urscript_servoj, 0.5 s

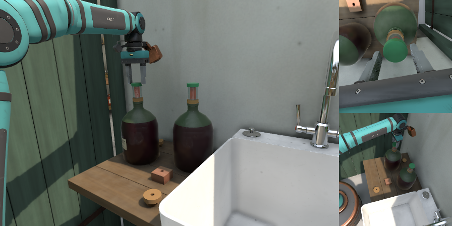R joints -5 9 77 0 93 6, 745 65 353, 0 0 -100, 0 100 0, 56. Base. Camera -7 -453 446, 87 43 -25, 43 -90 -3
servoj([-0.0952, 0.1595, 1.3476, 0.0005, 1.6283, 0.0973])
rq_move(126)
set_base([0.000, 0.000, 0.0000])

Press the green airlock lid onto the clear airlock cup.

servoj([-0.0955, 0.1577, 1.3579, 0.0004, 1.6209, 0.0975])
rq_move(219)
